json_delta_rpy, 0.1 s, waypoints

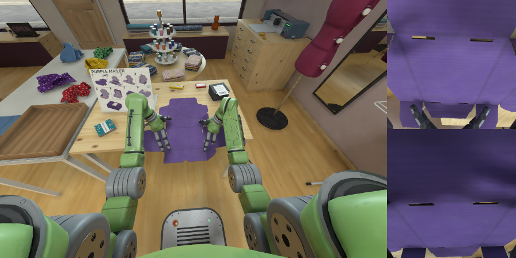R 535 -97 4, -1 41 -91, -100 -1 1, 126, tips 18 -101 127, 18 102 129, -18 102 129, -18 -102 129. L 532 107 51, -1 -36 -93, 100 2 -1, 126, tips 18 100 127, 18 -102 129, -18 -102 129, -18 102 129. Base. Camera 109 -6 643, 61 -4 -79, -7 -100 0

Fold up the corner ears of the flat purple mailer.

{"right": {"position": {"x": -0.4, "y": 1.1, "z": 0.5}, "rotation": {"roll": 0.0, "pitch": -0.1, "yaw": 0.0}, "thumb": {"thumb_x": 0.7, "thumb_y": 0.5, "thumb_z": 0.3}, "index": {"index_x": 0.0, "index_y": -1.1, "index_z": 0.5}, "middle": {"middle_x": 0.0, "middle_y": 0.0, "middle_z": -0.5}, "ring": {"ring_x": 0.0, "ring_y": 0.0, "ring_z": -0.6}}, "left": {"position": {"x": -2.1, "y": -29.9, "z": -10.0}, "rotation": {"roll": -0.1, "pitch": 0.0, "yaw": -0.1}, "thumb": {"thumb_x": 0.5, "thumb_y": 0.1, "thumb_z": -0.2}, "index": {"index_x": 0.0, "index_y": -1.0, "index_z": -1.0}, "middle": {"middle_x": 0.0, "middle_y": -1.2, "middle_z": -1.1}, "ring": {"ring_x": 0.0, "ring_y": 0.6, "ring_z": 0.0}}, "base": {"forward": -0.1, "left": -0.3, "turn_left": 0.0}}
